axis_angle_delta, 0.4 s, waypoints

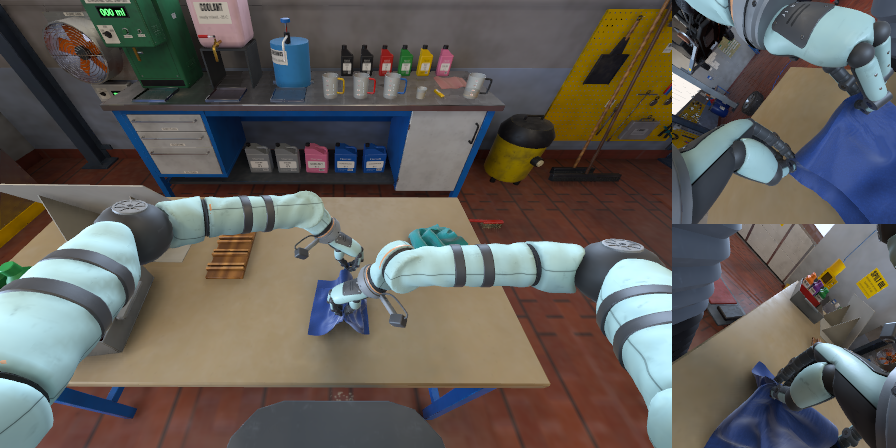R 341 -17 951, 0 0 -100, 11 99 0, 0, tips 13 34 103, 17 46 105, 2 46 104. L 459 -30 956, 1 0 -100, 11 99 1, 0, tips 13 -37 103, 18 -47 105, 3 -44 103. Base. Head 0 45. Camera 87 0 1504, 69 0 -72, 0 -100 0

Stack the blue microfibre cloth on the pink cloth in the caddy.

right position: -0.2 0.5 3.1; rotation: 0.04 0.19 0.98 2.6; thumb: 0.5 3.4 -2.1; index: -0.1 -2.4 -1.3; middle: 0.2 -1.0 -0.6
left position: -0.1 1.1 3.1; rotation: 0.02 0.17 0.99 2.6; thumb: 0.5 -3.0 -1.9; index: -0.2 2.3 -1.2; middle: 0.1 0.8 -0.5
base: 0.0 0.0 0.0
